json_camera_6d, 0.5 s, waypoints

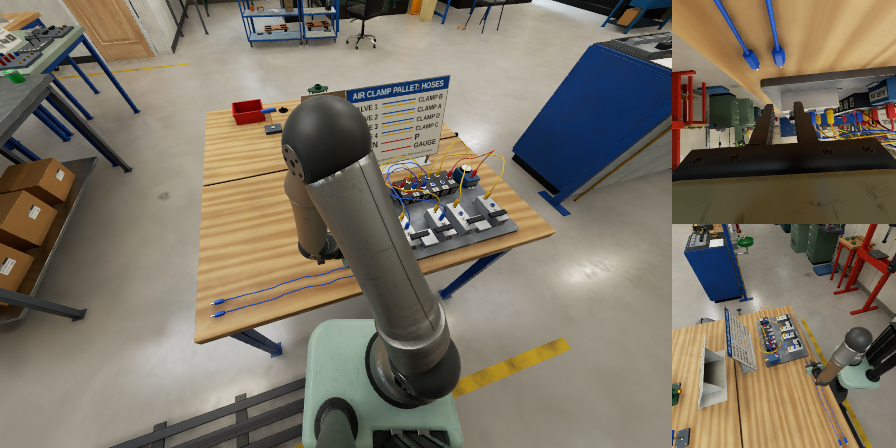R 115 86 718, 79 15 60, -27 -79 55, 24. Base. Head 0 55. Camera 714, 0 -58 -82
{"arm": {"position": [0.115, 0.086, 0.718], "rotation": [-0.555, 0.596, 0.580, -0.273, -0.789, 0.550], "gripper": 0.024}, "base": [0.000, 0.000, 0.000], "head": [0.001, 0.958]}

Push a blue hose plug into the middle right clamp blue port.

{"arm": {"position": [0.109, 0.121, 0.764], "rotation": [-0.510, 0.612, 0.605, -0.280, -0.782, 0.556], "gripper": 0.024}, "base": [0.000, 0.000, 0.000], "head": [0.002, 0.958]}
